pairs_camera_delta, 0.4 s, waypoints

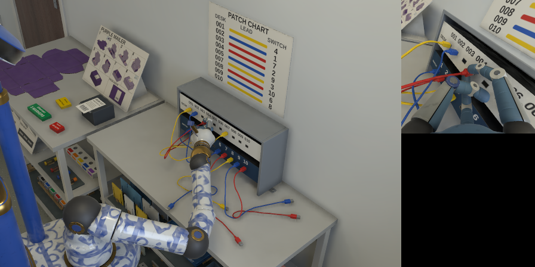R 15 -41 1910, 7 -59 81, 100 5 -5, 18, tips 0 28 102, 11 1 143, -12 2 144. Base. Camera 1291, 0 -80 -59

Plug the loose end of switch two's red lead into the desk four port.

position x=+0 y=-1 z=+0 rotation rx=+0.3 ry=-0.2 rz=+0.0 grip=-15 thumb thumb_x=+0 thumb_y=+0 thumb_z=-2 index index_x=-17 index_y=-4 index_z=-11 middle middle_x=+19 middle_y=-4 middle_z=-12 | base forward=+0 left=+0 turn_left=-0.1
